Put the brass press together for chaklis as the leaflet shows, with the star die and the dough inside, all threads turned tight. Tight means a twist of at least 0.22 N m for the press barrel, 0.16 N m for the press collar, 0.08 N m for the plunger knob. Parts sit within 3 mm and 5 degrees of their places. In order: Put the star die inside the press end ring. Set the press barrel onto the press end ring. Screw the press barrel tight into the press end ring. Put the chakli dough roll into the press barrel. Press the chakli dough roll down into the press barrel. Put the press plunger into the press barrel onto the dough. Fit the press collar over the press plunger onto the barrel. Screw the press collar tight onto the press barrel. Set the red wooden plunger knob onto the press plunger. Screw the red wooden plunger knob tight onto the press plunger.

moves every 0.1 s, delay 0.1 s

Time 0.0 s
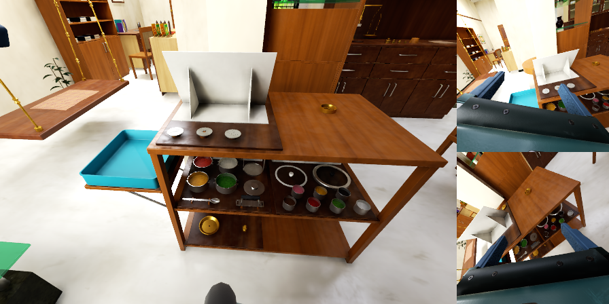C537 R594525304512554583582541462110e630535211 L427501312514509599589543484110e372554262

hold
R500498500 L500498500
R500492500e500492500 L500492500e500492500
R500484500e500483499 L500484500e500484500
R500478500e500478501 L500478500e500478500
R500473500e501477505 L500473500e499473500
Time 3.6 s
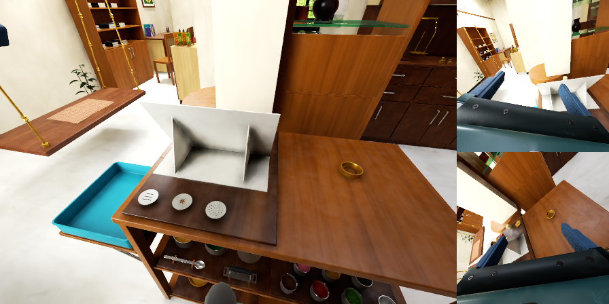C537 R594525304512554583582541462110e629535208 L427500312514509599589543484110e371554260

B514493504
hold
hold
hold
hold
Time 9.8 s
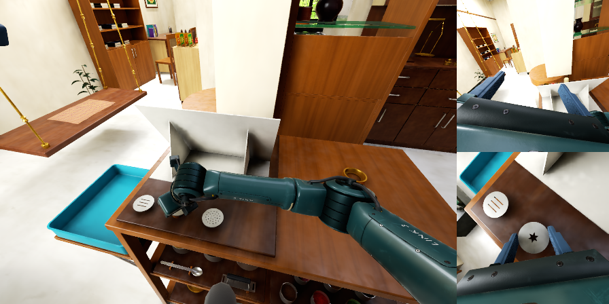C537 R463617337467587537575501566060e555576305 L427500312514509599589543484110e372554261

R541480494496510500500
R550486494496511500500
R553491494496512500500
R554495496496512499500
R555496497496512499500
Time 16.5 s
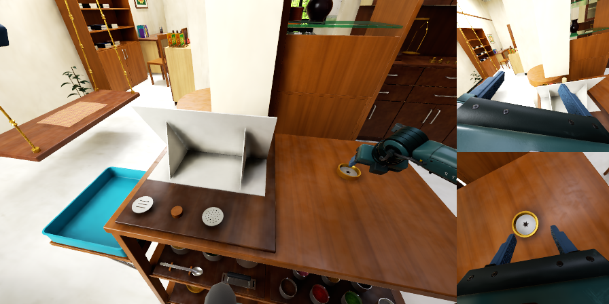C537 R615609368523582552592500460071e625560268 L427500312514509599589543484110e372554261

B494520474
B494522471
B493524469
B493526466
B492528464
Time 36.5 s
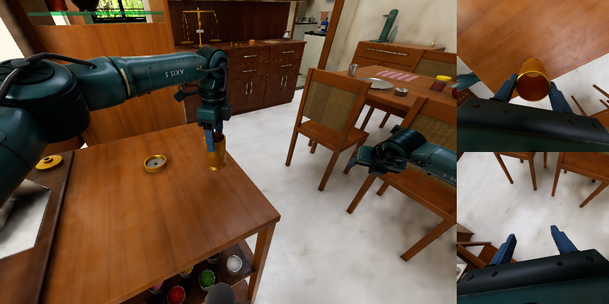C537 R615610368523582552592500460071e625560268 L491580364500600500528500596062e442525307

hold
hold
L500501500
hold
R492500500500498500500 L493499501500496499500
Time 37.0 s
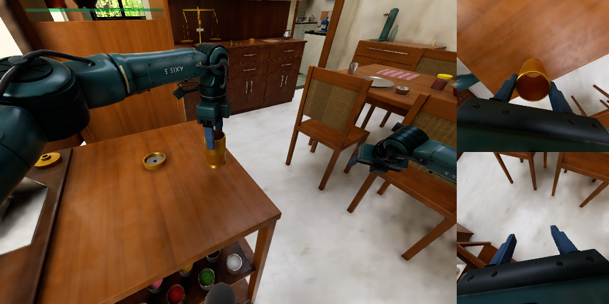C537 R615609368523582552592500460071e625559268 L491579364500600500528500596062e442525307

R478498500499495500500 L479498503499489496500
R464496500499492500500 L465496506498482495500
R454495501499490500500 L455495508498477495500
R449495501499488500504 L451494509498475498500
R447495501499487501500 L449495511498475501500
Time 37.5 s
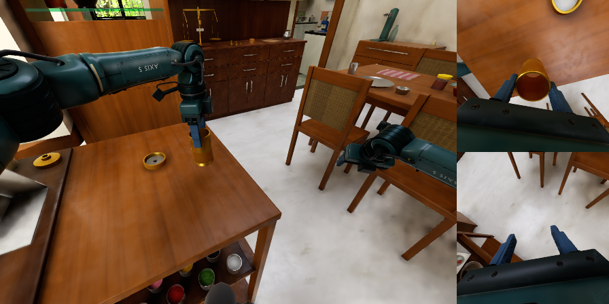C537 R601608368517583554595500470071e624561271 L478578366506600499504501600062e430524306

R447494501499487501505 L449498512499475503500
R446494501500487502500 L448503513500475504500
R447494501500487502503 L452508513500477504500
R447494501500487502500 L458512513500479504500
R446494501501487503503e485503517 L465513511500483503500
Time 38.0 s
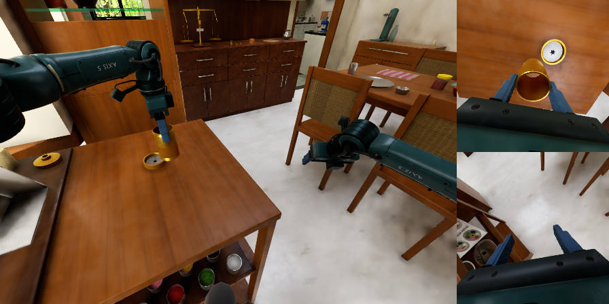C537 R572604369502583555600501494081e617564280 L450579373503600499458502591062e420525304

R446494500502487503500e484502517 L474511508500488502500
R446494500503486504503 L484507505500492501500
R446495500503486504500
R446496499503487504503
R446496499504487504500
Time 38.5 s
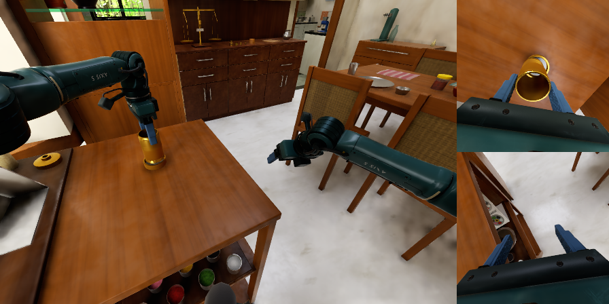C537 R542602369483581556598507520087e608567289 L438584377500600499440500580062e420529304

R446496499504487504500
R446497498505487505500
R446498498506487505505
R447499497506487505500e476506512
R446499497507488504503e474505512
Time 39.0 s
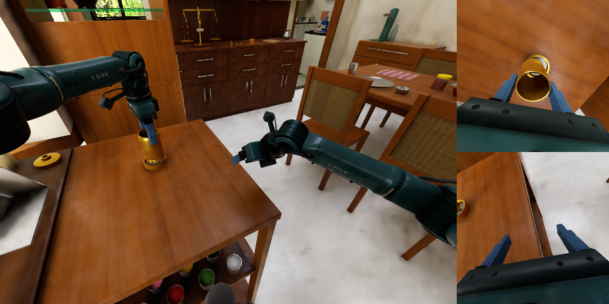C537 R513600369463574556589512544095e595571297 L439584377500600499440500580062e420529304

R447500497507489504500
R446501497507489504503
R447503497508489504500
R447504497509489505500
R448505497509490504500
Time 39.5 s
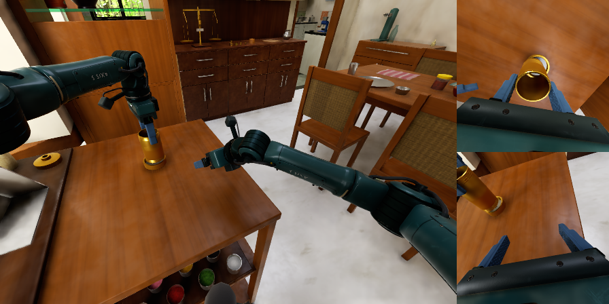C537 R483600367446563555577510564101e579575302 L439584377500600499440500580062e420529304

R448505498509491504500
R449506499509491504500
R454508502509492503500e466502502
R463508505509493502500
R472506508506495502500
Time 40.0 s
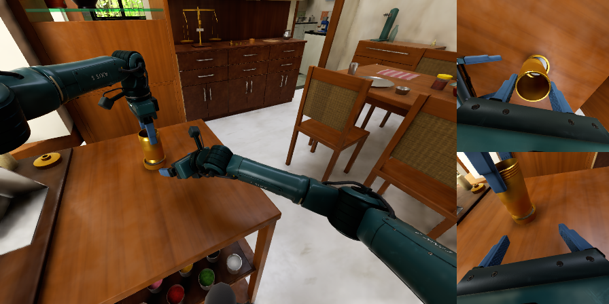C537 R455604367432550554563503577101e560579304 L439584377500600499440500580062e420529304

R480506510
R488505509
hold
hold
hold
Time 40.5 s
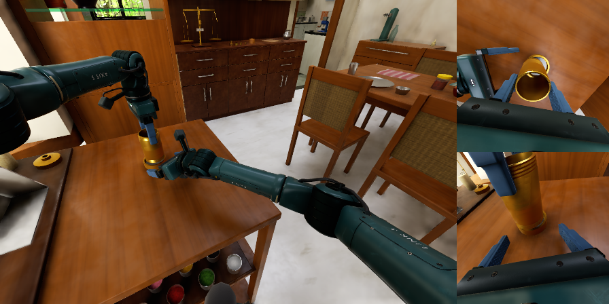C537 R445606371429546553560500580101e550577304 L439584377500600499440500580062e420529304

hold
R492503506501500500492
R483507512501500500486 L499500500
R479508514 L495503504501500500500
R480507514500501500494 L491507507501500499500
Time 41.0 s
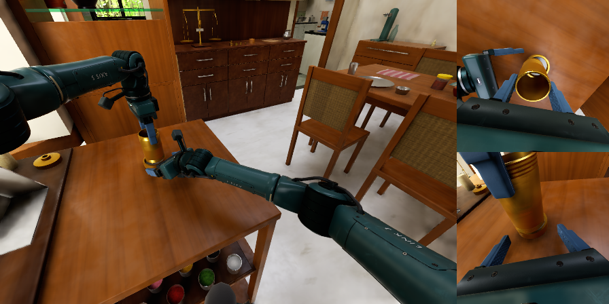C537 R442608373429545553560500580092e544576304 L438584377500600499440500580062e420529304

R484504512 L494509505501500499500
R488502509501500500500 L498509501
R494500505 L500504500
R498500502
hold
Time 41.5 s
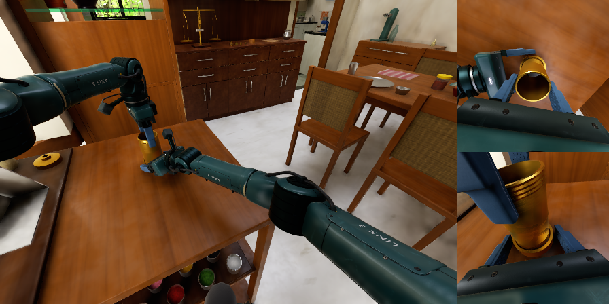C537 R434610379429545554560499580086e530571302 L436588379501600501440500580062e420532305

R500500500500500500460
R500500500500500500460
R501500500500500500460
R500500500500500500490
R500500500500500500490
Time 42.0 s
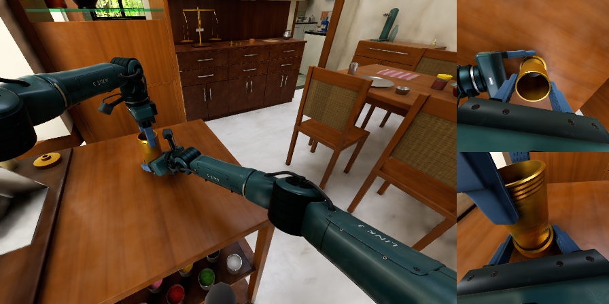C537 R434610379429545554560499580076e530571302 L436588379500600501440500580062e420532305

R500500500500500500490
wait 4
L500501500500522500500
L500501500500544500500
L500501500500553500500
L500501500500553500500
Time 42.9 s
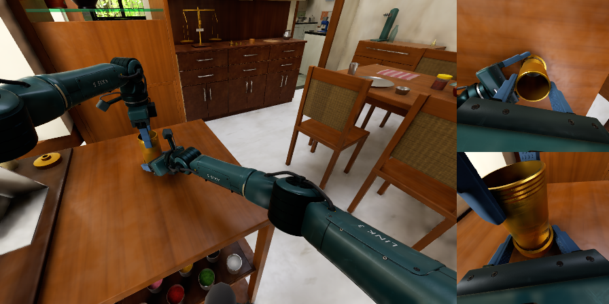C537 R434610379429545554560499580076e530571302 L436588379501600500478500598062e420532305

L499501500501553500500
L499501500501553500500
L500501500501554500500
L500501501501554500500
L500501501501553500500
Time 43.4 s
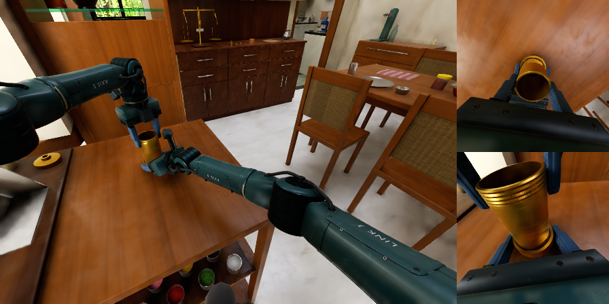C537 R434610379429545554560499580076e530571302 L436588379500600500571499571062e419533305

L500501501501553500500
L500501501501554500500
L500501501501554500500
L500501501501553500500
L500501501500553500500
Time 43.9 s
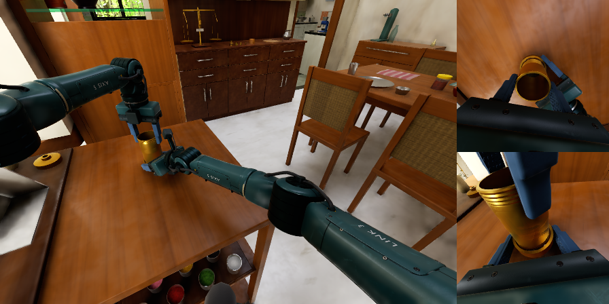C537 R434610379429545554560499580076e530571302 L436588379500600501598500478062e419534305

L501501501500554500500
L501501501500554500500
L501501500500553500500
R500500500500500500500 L501501500500553500500
L501501500500553500500
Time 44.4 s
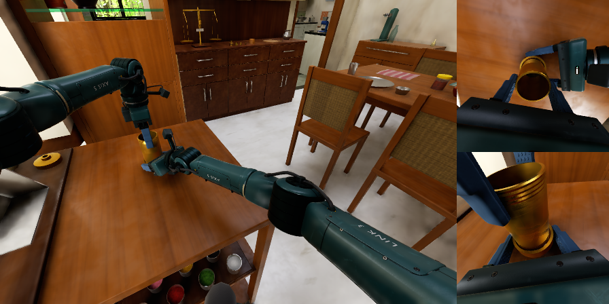C537 R434610379429544554560499580076e530571302 L436588379500600501534501406062e419535305

L501501500500553500500
L501501500500554500500
L501502500500553500500
L501502500500553500500e501498501
L501502500500554500500
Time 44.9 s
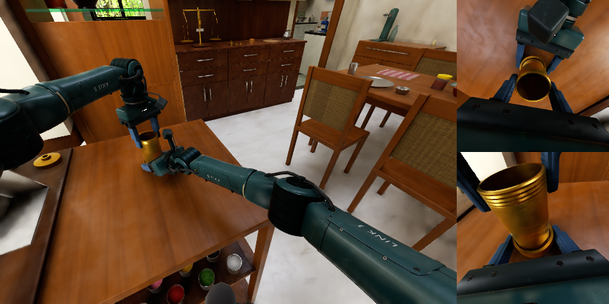C537 R434610379429544554560499580076e530571302 L436588379500600501439501421062e419536305

L501502500500554500500
L501502499500551500500
L500502499500540500500
L500502499500526500510
L500502500500513500500
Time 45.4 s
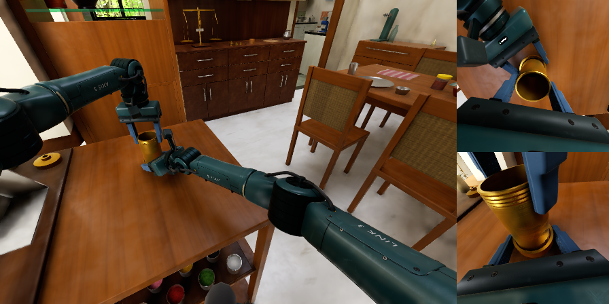C537 R434610379429545554560499580076e530571302 L436588379500600501400500496062e419536305

L500502500500504500500
hold
L500500500500496500500
L500499500500478500500
L500499500500459500500
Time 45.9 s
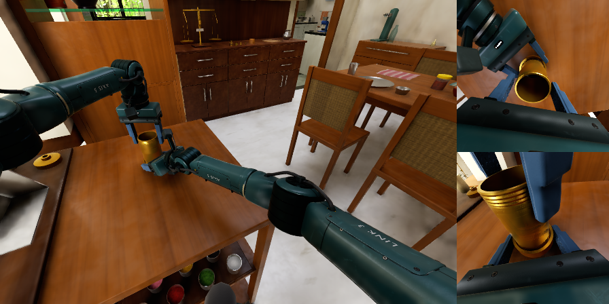C537 R434610379429545554560499580076e530571302 L436589379500600501400500497072e419536305

L500499500500450499500
L500499500500448499500
L500499500500448500500
L501500500500448500500
L500500500500449500500
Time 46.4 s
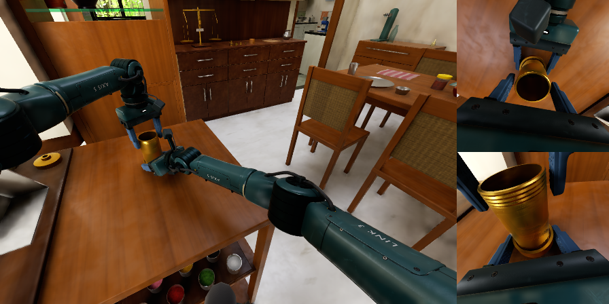C537 R434610379429545554560499580076e530571302 L436589379500600501444501417072e419536305

L500499500500449500500
L500499500500449500500
L500500500500449499500
L500500500500449499500
L500500500500448500500
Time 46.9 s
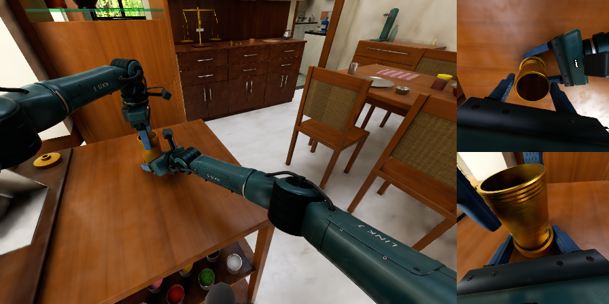C537 R434610379429545554560499580076e530571302 L436589379501600501536501407072e419535305

L500500500500448500500e501495501
L500500500500448500500
L500499500500448500500
L500500500500449500500
L500500500500448500500
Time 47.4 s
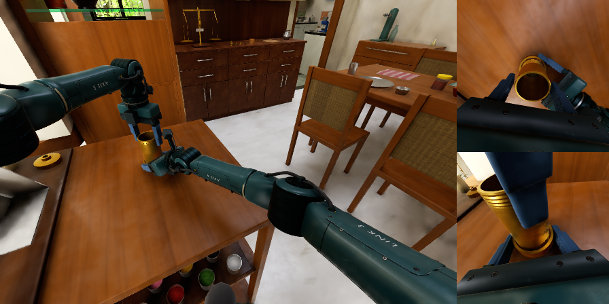C537 R434610379429545554560499580076e530571302 L436589379500600501597500477072e419534305

L500500500500448500500
L500500500500449500500
L500500500500449499500
L500500500500448499500
L500500500500448500500
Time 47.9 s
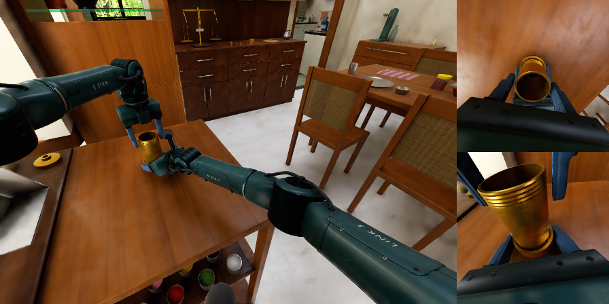C537 R434610379429545554560499580076e530571302 L436589379501600501573499568072e419534305

L500500500499449500500
L500500500499451500500
L500500500500461500500
L500500500500474500500
L499500500500487500500
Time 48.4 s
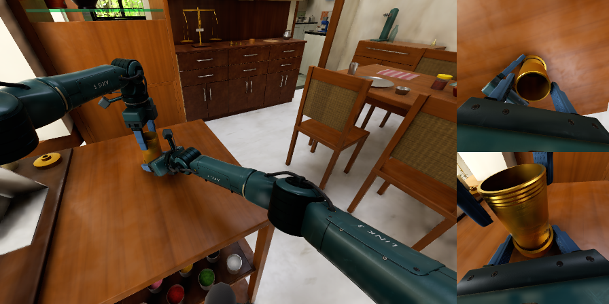C537 R434610379429545554560499580076e530571302 L436589379500600501498499600072e420533305

L500500500
hold
L500500500500500500460
L500500500500500500460
L500500500500500500460
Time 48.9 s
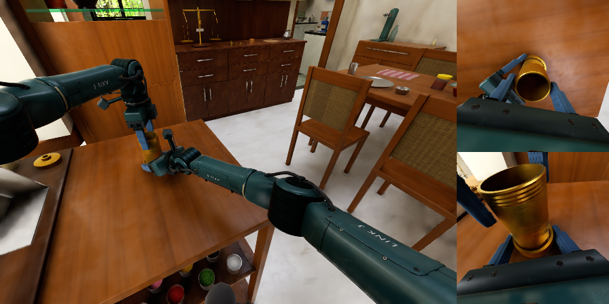C537 R434610379429545554560499580076e530571302 L436589379500600501491499600065e420533305

L500500500500500500460
L500500500500500500490
L500500500500500500490
L500500500500500500490
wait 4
L500501500500522500500
L500501500500544500500
L500502501500552500500
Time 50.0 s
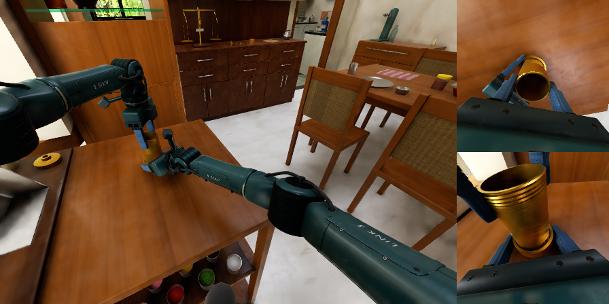C537 R434610379429545554560499580076e530571302 L436589379500600501514499599062e420533305

L501502501500551500500
L501502501500551500500
L501502501500552500500
L501502501501552500500
L501502501501552500500
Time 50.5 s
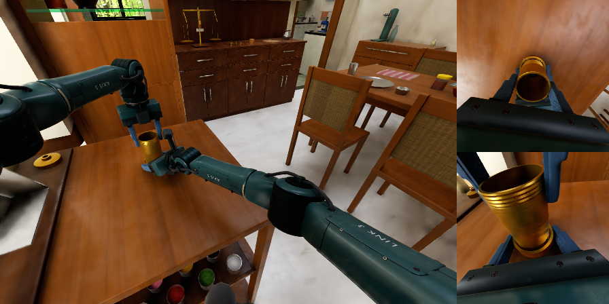C537 R434610379429545554560499580076e530571302 L436589379500600500589500545062e420534306

L501502501500552500500
L502502501500552500500
L502502501501552500500
L502502501501552500500
L502502501500553500500
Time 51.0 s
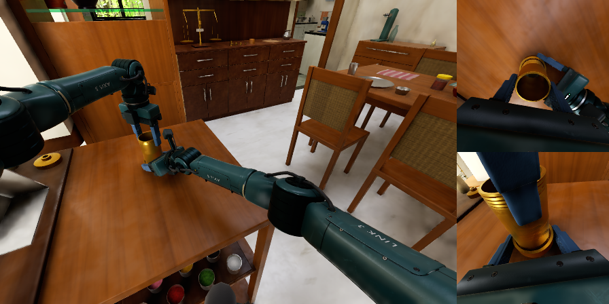C537 R434610379429544554560499580076e530571302 L436589379500600501582500443062e420535306

L502502500500552500500
L502503500500552500500
L502503500500552499500e500498499
L502503500500552500500
L502503500500552500500
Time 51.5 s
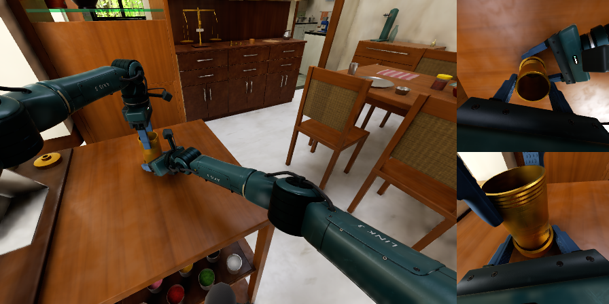C537 R434610379429545554560499580076e530571302 L436589379500600501508501400062e420535306

L502503499500552500500
L502503499500552499500
L502503499500552499500
L502503499500552500500
L502503499500552500500
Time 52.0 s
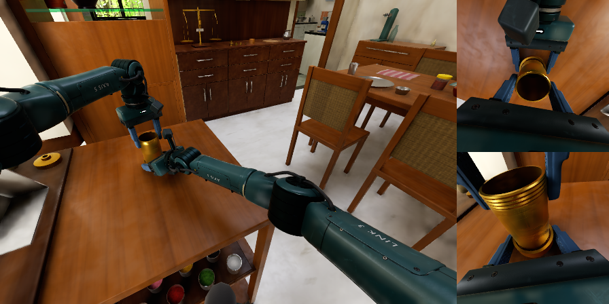C537 R434610379429545554560499580076e530571302 L436589379500600501422500437062e419535305

L501503499500550499500
L501503499500539499500
L501503499500526499510
L501503500499513499500
L500501500500504500500
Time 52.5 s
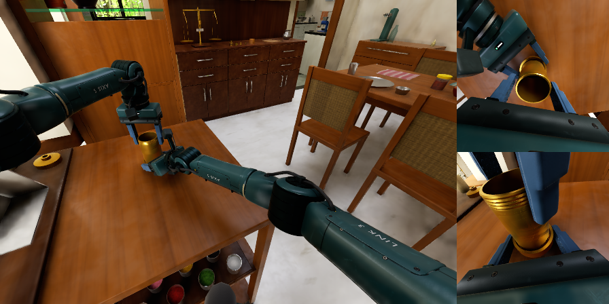C537 R434610379429545554560499580076e530571302 L436590379500600501400500503072e418536305

hold
L500499500500496500500
L500499501500478500500
L500500501500459500500
L500500500500450500500
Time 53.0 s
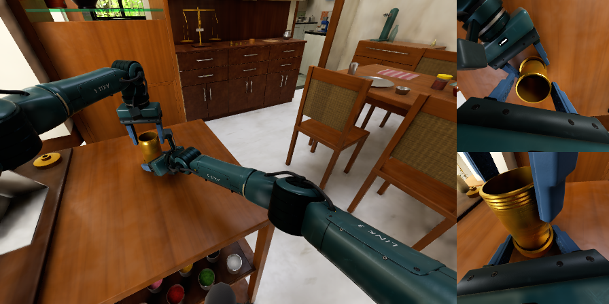C537 R434610379429545554560499580076e530571302 L436589379500600501402500482072e419536305

L500500500500448499500
L500499500500448499500
L500499501500448500500
L500499501500448500500
L500500500500448500500
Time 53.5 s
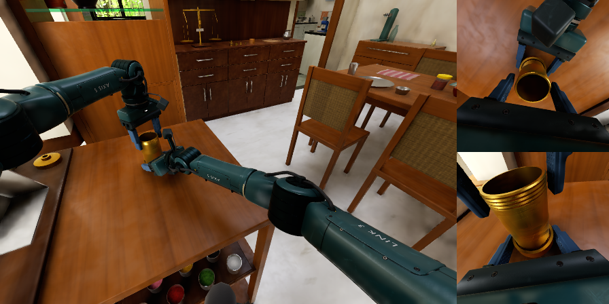C537 R434610379429545554560499580076e530571302 L436589379500600501459501409072e419536305

L500500500500448500500
L500500500500448500500
L500499500500449500500
L500500500500448500500e501494499
L500500500500448499500
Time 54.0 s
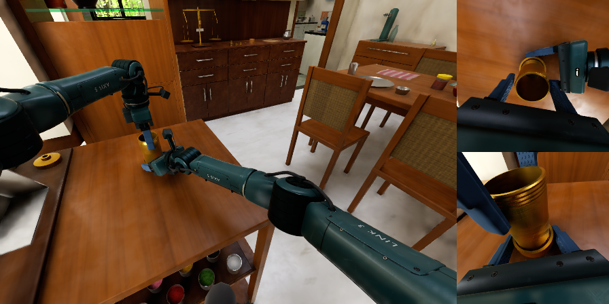C537 R434610379429545554560499580076e530571302 L436589379500600501553501415072e419536305

L500500500500448499500
L500500500500448500500
L500500500500448500500
L500500500500449500500
L500500500500448500500
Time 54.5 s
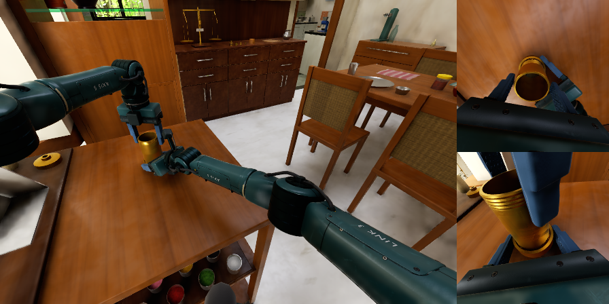C537 R434610379429545554560499580076e530571302 L436589379500600501600500497072e419534305

L501500500500448500500
L500500500500448500500
L499500500500448500500
L500500500500448500500
L500500500500449499500
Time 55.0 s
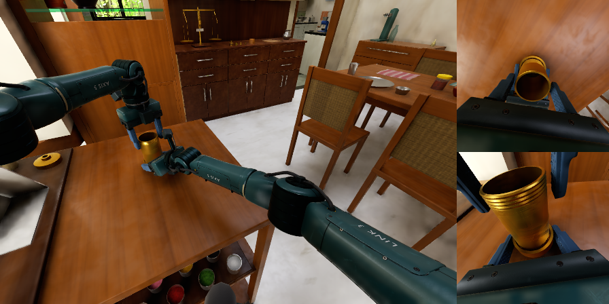C537 R434610379429545554560499580076e530571302 L436589379500600501558499581072e419533305

L500499500500451499500
L500499500500461500500
L500500500500474500500
L500501500499487500500
hold
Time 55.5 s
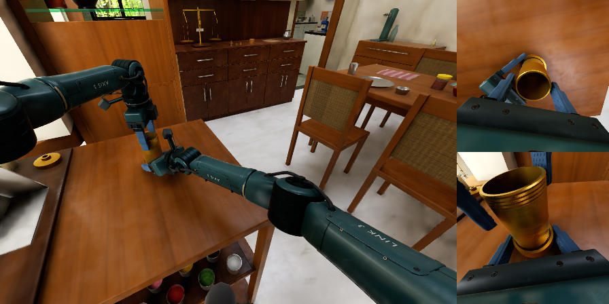C537 R434610379429545554560499580076e530571302 L436589379500600501492499600072e419533305

L500500500500500500500
L500500500500500500460
L500500500500500500460
L500500500500501500460
L500500500500501500460
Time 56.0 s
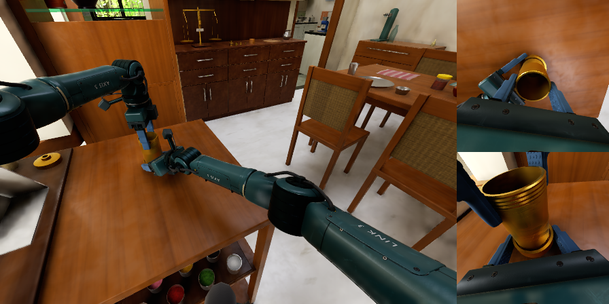C537 R434610379429545554560499580076e530571302 L436589379500600501491500600062e420533305

L500500500500500500490
L500500500500500500490
L500500500500500500490
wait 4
L500500500500521500500
L500501500500543500500
L500501500501552500500
L500502500501552500500
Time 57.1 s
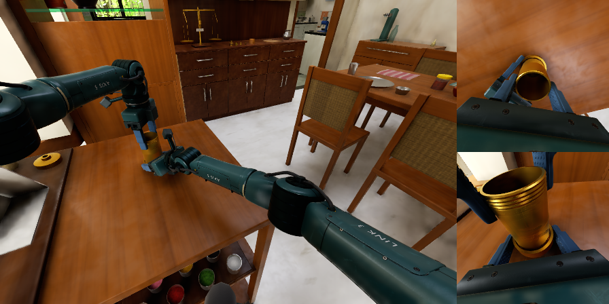C537 R434610379429545554560499580076e530571302 L436589379500600500522500597062e420534305

L500502501500551500500
L500502501501552500500
L500502501501552500500
L501502501501552500500
L501502501501552500500
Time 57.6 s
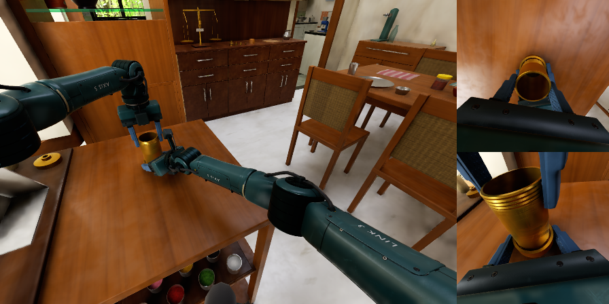C537 R434610379429545554560499580076e530571302 L436589379500600500593500536062e420534305

L501502501500552500500
L501502501500552500500
L502502501501551500500
L502502501501552499500
L502502501500552499500
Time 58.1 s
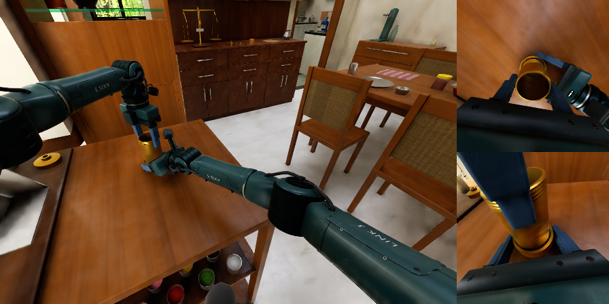C537 R434610379429544554560499580076e530571302 L436589379500600501583501443062e419535305

L502502501500552500500
L502502500500552500500
L502502500500552500500
L502502500500552500500
L502502500500552500500
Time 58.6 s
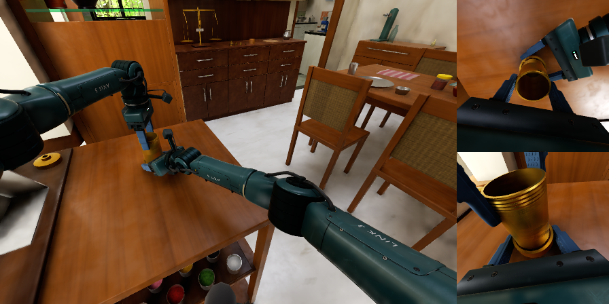C537 R434610379429544554560499580076e530571302 L436590379500600501499501400062e419536305

L502502500500552499500
L502502499500552499500
L502502499500553500500e500498501
L502502499500552500500
L502502499500550500500
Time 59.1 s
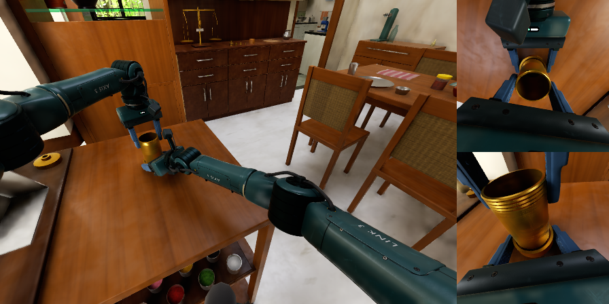C537 R434610379429544554560499580076e530571302 L436590379500600501417501445062e419536305

L502502499500539499500
L501502499499526499510
L501502499499513500500
hold
hold
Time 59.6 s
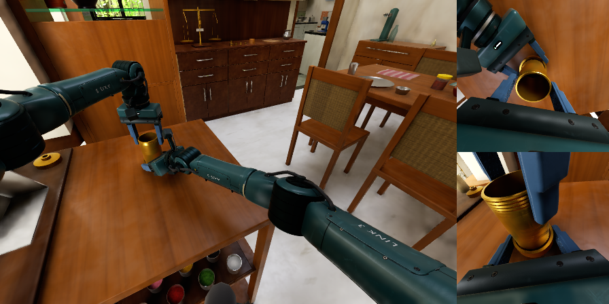C537 R434610379429545554560499580076e530571302 L436590379500600500400500504072e419536305

L500500500500496499500
L500500500500478499500
L500500500500458500500
L500500500500449500500
L501499500500448500500
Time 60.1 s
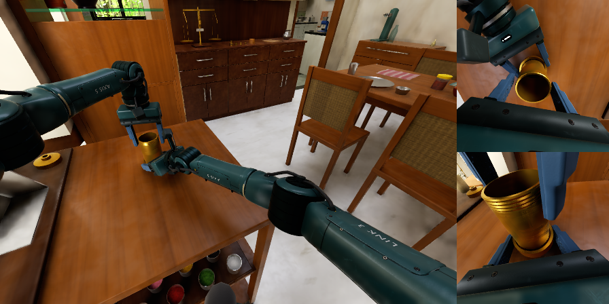C537 R434610379429545554560499580076e530571302 L436590379500600500404500472072e419536305

L500499500500448500500
L500499500500448500500
L500500500500448500500
L500500500500447500500
L500500500500447500500
